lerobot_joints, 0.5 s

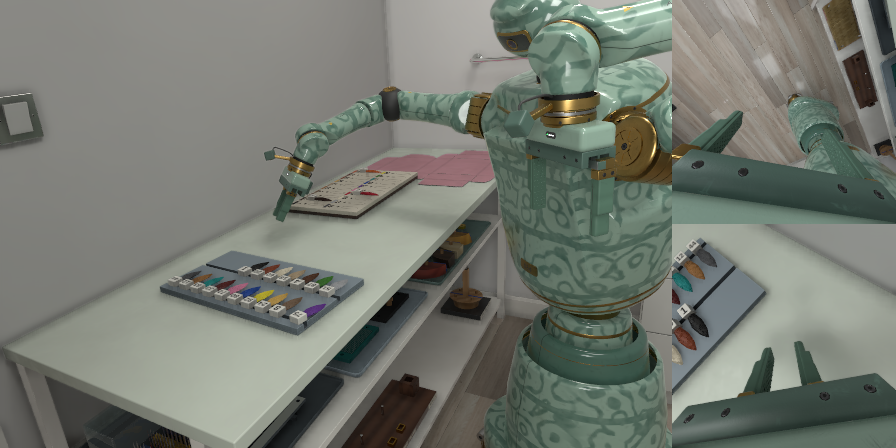R joints 119 66 -113 97 -120 61 17, 635 -399 80, 52 2 -85, 6 -100 2, 30. L joints 29 129 7 132 164 -99 67, 336 333 251, -4 0 -100, 1 -100 0, 110. Torso joints 190. Base. Camera 769 889 490, -20 -92 -33, -96 25 -10
{"right_j1.pos": 119.0, "right_j2.pos": 66.1, "right_j3.pos": -112.7, "right_j4.pos": 96.9, "right_j5.pos": -119.8, "right_j6.pos": 60.6, "right_j7.pos": 16.8, "right_grip.pos": 27, "left_j1.pos": 29.3, "left_j2.pos": 128.7, "left_j3.pos": 6.9, "left_j4.pos": 131.8, "left_j5.pos": 164.3, "left_j6.pos": -99.2, "left_j7.pos": 66.5, "left_grip.pos": 100, "t1.pos": 190.1, "forward.pos": 0.0, "left.pos": 0.0, "turn_left.pos": 0.0}

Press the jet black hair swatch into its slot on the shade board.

{"right_j1.pos": 114.0, "right_j2.pos": 46.0, "right_j3.pos": -108.7, "right_j4.pos": 80.0, "right_j5.pos": -101.1, "right_j6.pos": 57.3, "right_j7.pos": -7.8, "right_grip.pos": 27, "left_j1.pos": 29.3, "left_j2.pos": 128.6, "left_j3.pos": 6.9, "left_j4.pos": 131.8, "left_j5.pos": 164.2, "left_j6.pos": -99.1, "left_j7.pos": 66.5, "left_grip.pos": 100, "t1.pos": 190.2, "forward.pos": 0.0, "left.pos": 0.0, "turn_left.pos": 0.0}
